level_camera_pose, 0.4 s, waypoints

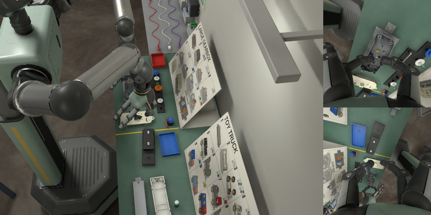R -75 1012 731, -3 100 -1, -89 -3 -46, 14, tips 0 -16 145, 23 102 130, 0 15 146, -23 102 129. L -166 1188 1073, -6 100 -2, 87 6 49, 13, tips 0 18 129, 23 -99 132, 0 -13 130, -23 -99 132. Base. Camera 1251, 0 80 60, 100 0 0
R481753433497600499411497454014t500500500i500500500m500500500r500500500 L458797518494600498587506549013t500500500i500500500m500500500r500500500 B500500500

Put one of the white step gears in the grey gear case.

Rt500501500 L489795527496600496565505576015i500497497m500499500r500497497
